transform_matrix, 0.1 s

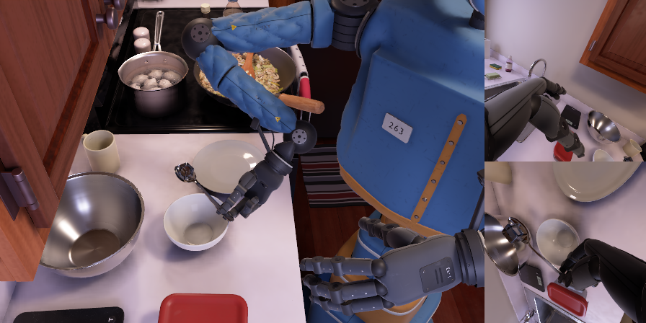R 440 -236 134, 100 4 -6, -5 -28 -96, 0, tips 17 40 123, 24 53 124, 6 52 124, -14 43 56. L 529 76 406, 2 -87 -49, -100 2 -9, 96, tips 17 13 122, 29 -106 124, 6 -107 125, -18 -107 121. Camera 864 223 909, -51 -49 -71, -70 72 0
right matrix: 0.058 -0.049 0.997 0.440 -0.959 -0.279 0.042 -0.236 0.276 -0.959 -0.064 0.134; gripper: 0.000; thumb: 0.017 0.040 0.123; index: 0.024 0.053 0.124; middle: 0.006 0.052 0.124; ring: -0.014 0.043 0.056
left matrix: -0.088 -0.996 0.023 0.529 -0.487 0.023 -0.873 0.076 0.869 -0.088 -0.487 0.406; gripper: 0.096; thumb: 0.017 0.013 0.122; index: 0.029 -0.106 0.124; middle: 0.006 -0.107 0.125; ring: -0.018 -0.107 0.121

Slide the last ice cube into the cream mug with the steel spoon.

right matrix: 0.083 -0.043 0.996 0.441 -0.958 -0.280 0.067 -0.273 0.275 -0.959 -0.064 0.135; thumb: 0.021 0.062 0.114; index: 0.022 0.036 0.115; middle: 0.006 0.046 0.121; ring: -0.013 0.042 0.056
left matrix: -0.088 -0.996 0.024 0.529 -0.487 0.022 -0.873 0.076 0.869 -0.089 -0.487 0.406
